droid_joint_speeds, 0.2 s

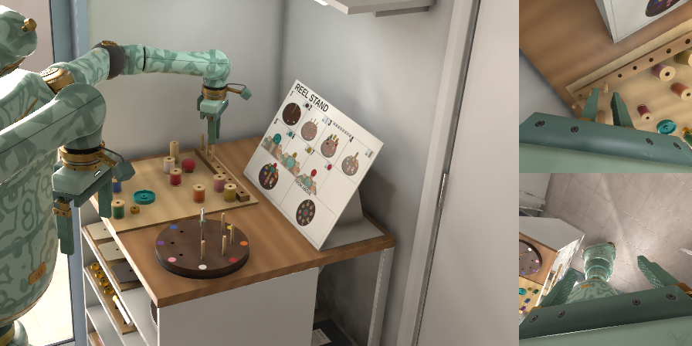R joints 130 42 -93 114 -101 121 -149, 375 -167 366, 0 0 -100, 0 -100 0, 110. L joints 116 104 -116 67 118 -98 -1, 233 742 103, 1 0 -100, 9 -100 0, 24. Torso joints 352. Base. Camera 980 -1145 1086, -27 84 -47, 94 33 5

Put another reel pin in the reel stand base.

[0.00, 0.00, 0.00, 0.00, 0.00, 0.00, 0.00, 0.00, -0.02, -0.02, -0.14, -0.03, 0.00, 0.18, -0.09, 0.78, 0.000, 0.000, 0.000, 0.00]
